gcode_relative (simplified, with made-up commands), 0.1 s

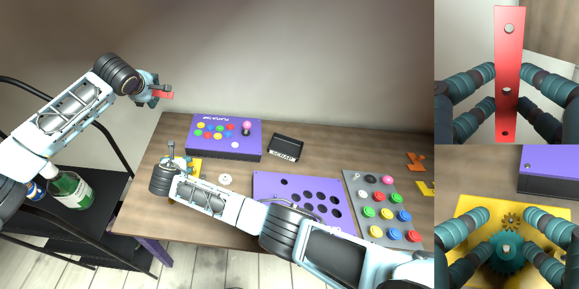R 562 80 70, 71 -6 -70, -8 -100 0, 29, tips 19 -23 131, 19 22 131, -19 22 130, -19 -21 130. L 696 135 283, 70 -9 -71, -69 20 -70, 16, tips 19 17 130, 19 -15 131, -19 -16 130, -19 16 130. Base. Head -7 50. Camera 131 -8 681, 63 -8 -77, -12 -99 0

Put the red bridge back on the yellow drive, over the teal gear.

T1 G91 G1 X0.1 Y0.0 Z8.0 A0.0 B0.0 C0.0 S28.3
T2 G91 G1 X0.0 Y0.0 Z0.0 A0.0 B0.0 C0.0 S1.5
